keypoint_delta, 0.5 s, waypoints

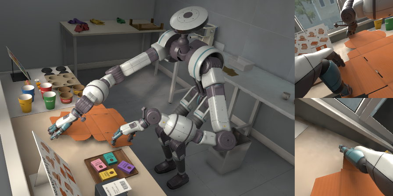R -384 1018 1258, 0 100 0, -99 0 -14, 0, tips 83 118 99, 33 101 130, 7 108 137. L -44 1004 1263, -27 95 13, 85 17 50, 82, tips 22 -7 154, 30 -101 155, 6 -117 154. Base. Camera 1784, 5 48 87, 99 -11 0

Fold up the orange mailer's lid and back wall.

R520449506498500501498500500t500500500i500500500m500494500 L478516487539487525526520517t499502500i500489500m499503500 B500500500
